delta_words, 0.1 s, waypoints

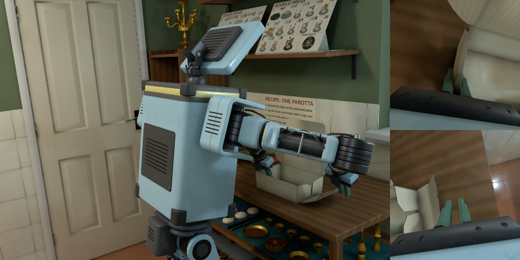R 538 572 1327, 28 89 35, 55 15 -82, 16. L 314 615 1662, 36 89 26, 56 1 -83, 9. Base. Camera 650, -1 21 98, 100 7 0

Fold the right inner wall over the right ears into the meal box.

R left 10 down 37 away 14 tipaway 2 tipleft 1 open 7 L right 0 tipnear 1 close 1 B500500500
